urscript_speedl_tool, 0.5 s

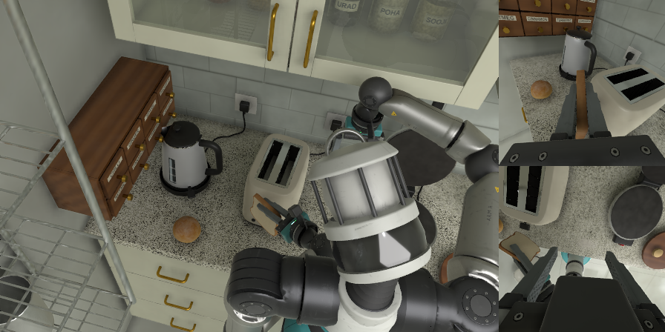R 299 816 704, 0 100 0, 99 0 -12, 80. L 87 955 660, -58 33 74, 71 -25 66, 12. Camera 1194, 4 77 64, 100 -5 0

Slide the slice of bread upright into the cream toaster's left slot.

speedl(in_tool([0.000, 0.000, 0.000, 0.00, 0.00, 0.00]), a=5) # right
rq_move(0) # right
speedl(in_tool([0.099, 0.148, -0.016, -0.51, -0.15, 0.44]), a=5) # left
rq_move(220) # left
